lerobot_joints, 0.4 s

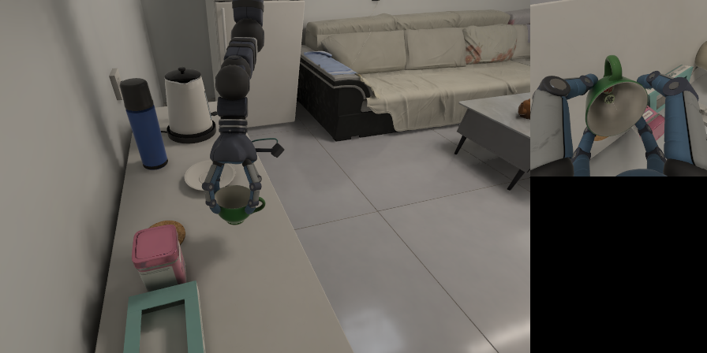R joints 69 7 84 -6 -60 44, 189 -428 105, 23 -45 -86, -33 -87 36, 79, tips 0 -50 146, 47 -1 146, 0 45 146, -48 -1 146. Torso joints 557. Base. Camera 446 -790 522, -35 71 -61, 89 46 1
{"j1.pos": 68.6, "j2.pos": 7.0, "j3.pos": 83.8, "j4.pos": -6.1, "j5.pos": -60.5, "j6.pos": 44.1, "grip.pos": 52, "thumb_x.pos": 0.0, "thumb_y.pos": -50.2, "thumb_z.pos": 146.5, "index_x.pos": 46.8, "index_y.pos": -0.8, "index_z.pos": 146.1, "middle_x.pos": -0.4, "middle_y.pos": 44.6, "middle_z.pos": 146.0, "ring_x.pos": -48.1, "ring_y.pos": -0.6, "ring_z.pos": 146.4, "t1.pos": 557.4, "forward.pos": 0.0, "left.pos": 0.0, "turn_left.pos": 0.0}

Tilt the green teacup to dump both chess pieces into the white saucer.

{"j1.pos": 68.7, "j2.pos": 7.0, "j3.pos": 83.9, "j4.pos": -6.4, "j5.pos": -60.5, "j6.pos": 44.4, "grip.pos": 43, "thumb_x.pos": 0.0, "thumb_y.pos": -35.0, "thumb_z.pos": 143.8, "index_x.pos": 25.9, "index_y.pos": -1.9, "index_z.pos": 141.2, "middle_x.pos": -0.2, "middle_y.pos": 26.0, "middle_z.pos": 141.8, "ring_x.pos": -25.1, "ring_y.pos": -4.2, "ring_z.pos": 140.4, "t1.pos": 557.4, "forward.pos": -46.0, "left.pos": -15.7, "turn_left.pos": 4.5}
